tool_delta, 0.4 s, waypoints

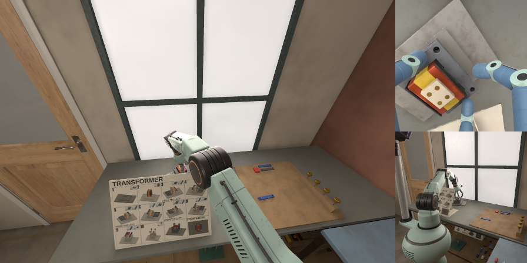R -72 643 593, 23 96 14, 80 -10 -60, 70, tips 0 -55 147, 21 13 143, -37 33 146. Base. Camera 734, 0 54 84, 100 0 0

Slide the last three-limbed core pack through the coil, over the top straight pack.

R500501499500500498538t500492500i533518503m483501500 B500499500
